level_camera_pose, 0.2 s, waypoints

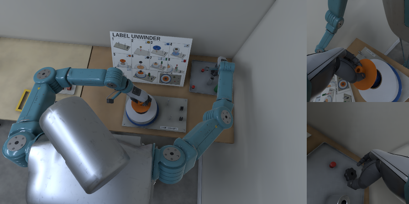R 378 1024 551, 0 100 -1, 36 1 93, 38, tips 15 11 124, 15 83 125, 6 44 74. L -58 905 304, 1 100 0, -97 1 23, 20, tips 15 -28 124, 22 -62 125, 4 -64 125. Base. Camera 1077, 0 95 32, 100 0 0
R595756388500600499536501593038t500500500i500500500m500500500 L485726326501600500403501523020t500500500i500500500m500500500 B500500500

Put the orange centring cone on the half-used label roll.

R595756388500600499536501593037m500500501 L485728326502600500403502523005t501481495i499512496m500508497
